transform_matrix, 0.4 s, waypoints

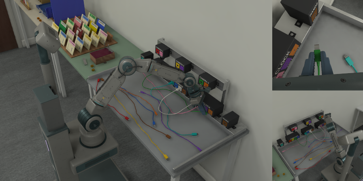R 644 -320 103, 25 -43 -87, -84 -54 3, 13. Base. Camera -366 -1210 1279, 41 67 -62, 84 -54 -2
matrix: 0.476 -0.844 0.248 0.644 -0.726 -0.536 -0.431 -0.320 0.497 0.025 -0.867 0.103; gripper: 0.013
base: 0.000 0.000 0.000

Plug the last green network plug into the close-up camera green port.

matrix: 0.769 -0.483 0.420 0.629 -0.415 -0.876 -0.247 -0.277 0.487 0.016 -0.873 0.184; gripper: 0.000
